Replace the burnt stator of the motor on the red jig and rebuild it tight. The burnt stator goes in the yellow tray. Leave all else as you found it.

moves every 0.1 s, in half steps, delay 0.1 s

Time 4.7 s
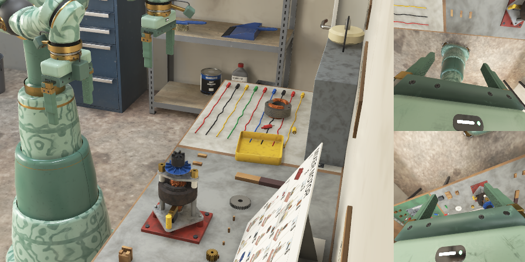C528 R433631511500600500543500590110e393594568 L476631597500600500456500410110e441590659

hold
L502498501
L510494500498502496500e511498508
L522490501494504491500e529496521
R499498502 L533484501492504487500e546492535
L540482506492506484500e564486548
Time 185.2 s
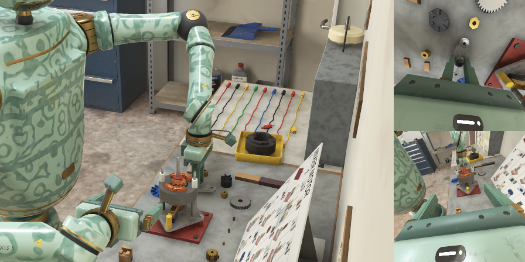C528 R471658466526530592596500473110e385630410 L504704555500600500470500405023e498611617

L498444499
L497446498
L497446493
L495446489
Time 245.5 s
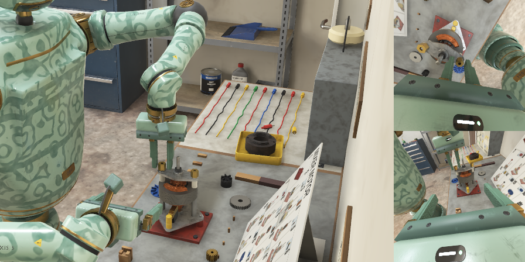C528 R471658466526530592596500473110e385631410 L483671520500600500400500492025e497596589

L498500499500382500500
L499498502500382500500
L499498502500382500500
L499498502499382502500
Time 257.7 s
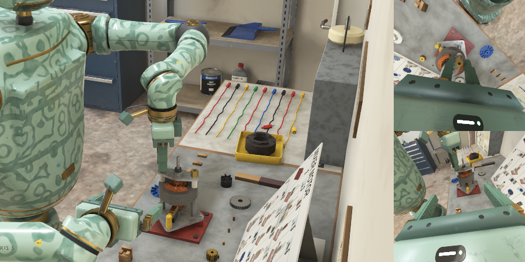C528 R471658466526530592596500473110e385631410 L483671520500600500466500594025e499610590

L499498502500382500500
L500498500500382500500
L498498499500382500500
L498498499499382502500
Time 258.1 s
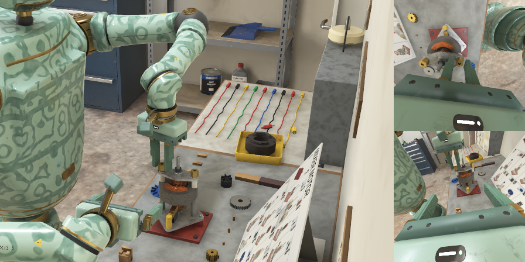C528 R471658466526530592596500473110e385631410 L483671520500600500410500544025e498603590

L499498502499384502500
L499498502500382503500
L497498500502382501500
L498500499500382500500
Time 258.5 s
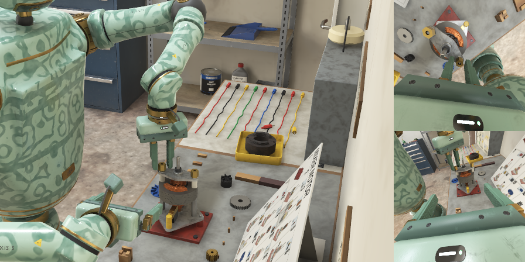C528 R471658466526530592596500473110e385631410 L483671520499600500408499460025e496594588

L500500500500382500500
L499498502499384502500
L499498502499382502500
L499498502500408500500
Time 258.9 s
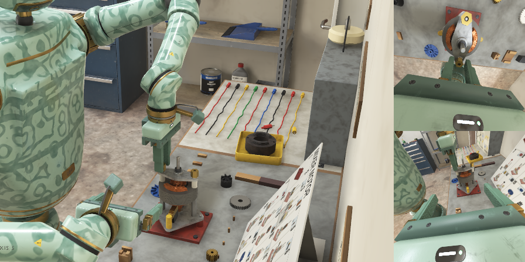C528 R471658466526530592596500473110e385631410 L483671520500600500472500404025e492584585

L500498500500454500500
hold
hold
hold
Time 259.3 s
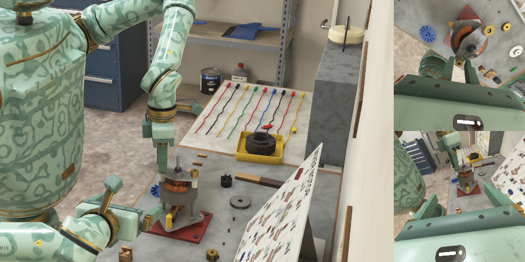C528 R471658466526530592596500473110e385631410 L483671520500600500514500401025e489579583

L497500500500500500485
hold
hold
hold
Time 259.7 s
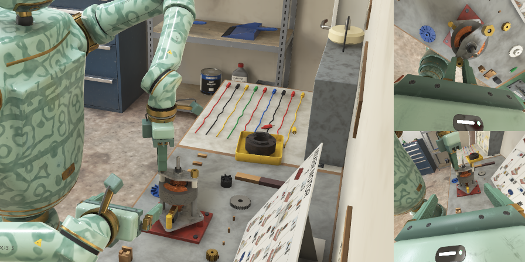C528 R471658466526530592596500473110e385631410 L483671520500600500514500401015e489579583

L499500502500528500495
L499500502500574500504
L499500502500606500500
L499500502500616500500
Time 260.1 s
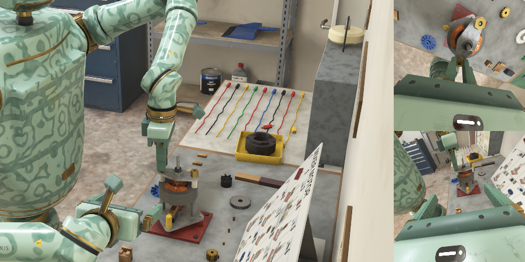C528 R471658466526530592596500473110e385631410 L483671520500600500469500405015e492584585

L499500502500618500500
L499500502498620499500
L499500502498620499500
L499500502500618500500
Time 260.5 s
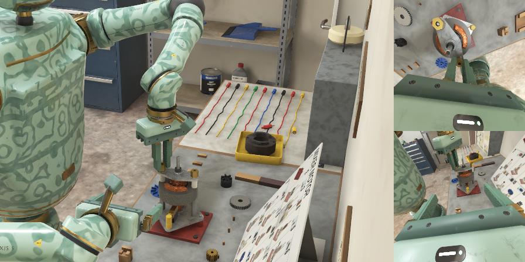C528 R471658466526530592596500473110e385631410 L483671520500600500412500453015e495592588

L499500502500618500500
L499500502500618500500
L499500502500618500500
L499500502498618499500
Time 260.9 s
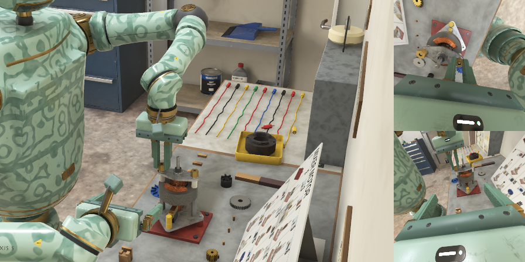C528 R471658466526530592596500473110e385631410 L483671520500600500407499538015e498601590

L499500502498618499500
L500500503500618500500
L500500503500618500500
L500500503498618499500
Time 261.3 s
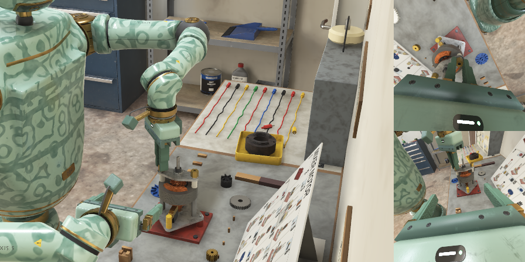C528 R471658466526530592596500473110e385631410 L482671520499600500480500598015e499613591

L499500502498618499500
L499500502498618499500e498548499
L499500502500618500500
L499500502500618500500
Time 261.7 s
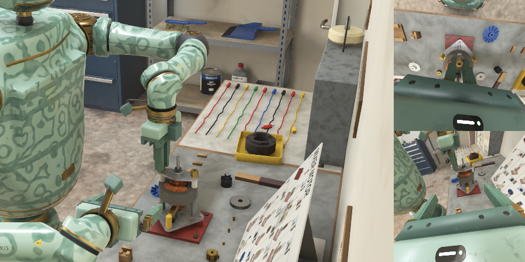C528 R471658466526530592596500473110e385631410 L482671520500600500553500585015e499619591

L500500503498618499500
L500500503498618499500e491548496
L499500502500618500500
L499502502500618500500
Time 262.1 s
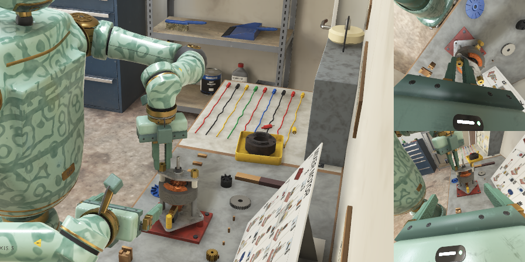C528 R471658466526530592596500473110e385631410 L482671520500600500600500503015e497631590

L499500502500592500500
L499500502500546500500
L499500502500512500510
hold
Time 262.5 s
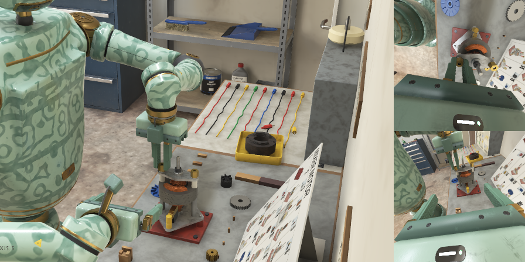C528 R471658466526530592596500473110e385631410 L482671520500600500592500462015e496635589

hold
hold
hold
L499500502
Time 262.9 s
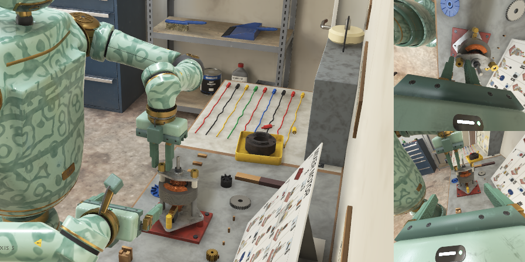C528 R471658466526530592596500473110e385631410 L482671520500600500592500462025e496635589

L499500502500474500500
L500500500500428500500e507480505
L500498500500394500500
L499498502500384500500
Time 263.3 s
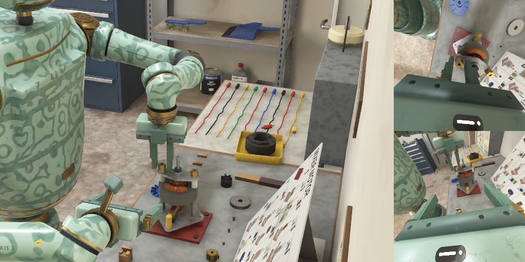C528 R471658466526530592596500473110e385631410 L482671520500600500600500495025e497633589

L497498500500382500500
L498498499500380500500e507462505
L500498500500380500500
L500498500500382500500
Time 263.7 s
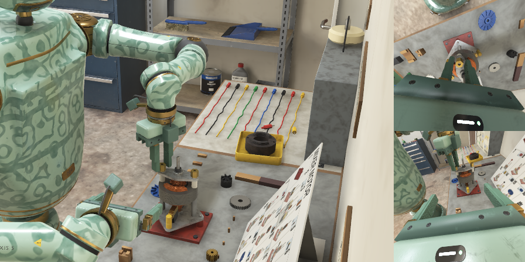C528 R471658466526530592596500473110e385631410 L482671520500600500568500574025e499624590

L499498502499382502500
L499498502499382502500
L499498502500382500500
L498498499500382500500e498462496
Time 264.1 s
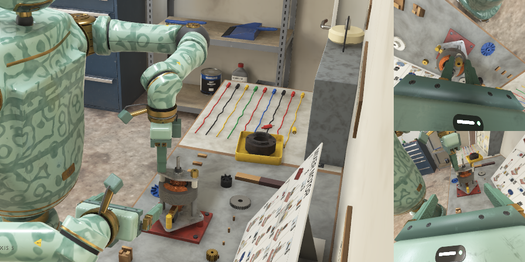C528 R471658466526530592596500473110e385631410 L483671520500600500476500597025e499612591

L498498499500382500500
L500500500500384503500
L500500500500384503500
L499498502500382500500
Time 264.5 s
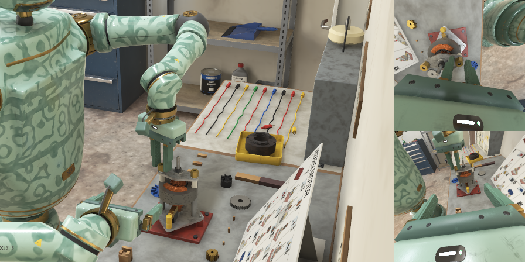C528 R471658466526530592596500473110e385631410 L483671520499600500416499554025e499606590

L497498500500382500500
L497498500500384500500
L500498500500382500500
L500498500499382502500
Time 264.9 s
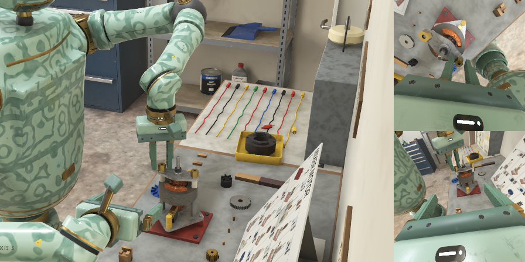C528 R471658466526530592596500473110e385631410 L482671520500600500405500470025e497596589

L500498500499382502500
L499498502499384502500
L497498500502384501500
L497500500502382501500
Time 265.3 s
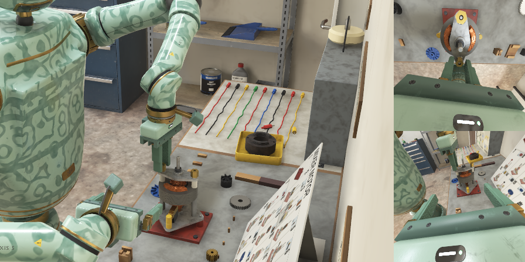C528 R471658466526530592596500473110e385631410 L482671520500600500471500404025e492584585

L500500500500408500500
L500498500500454500500
hold
hold
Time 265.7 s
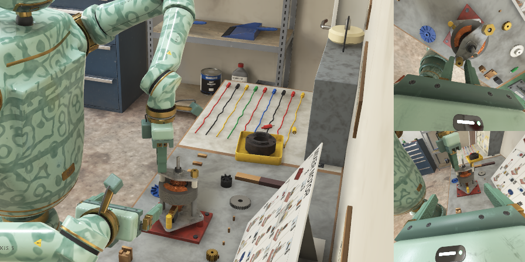C528 R471658466526530592596500473110e385631410 L483671520500600500514500401025e489579582

hold
L499500502498502499475
hold
L499500502500500500500
hold
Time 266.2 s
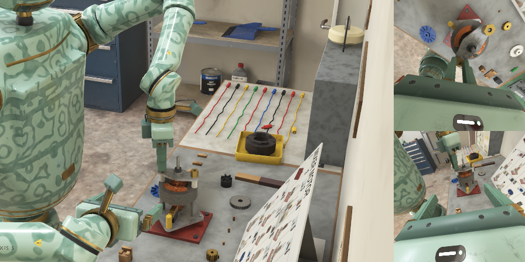C528 R471658466526530592596500473110e385631410 L482671520500600500513500401015e489579583

L499500502500526500500
L499500502500572500500
L499500502500606500500
L500500500500618500500
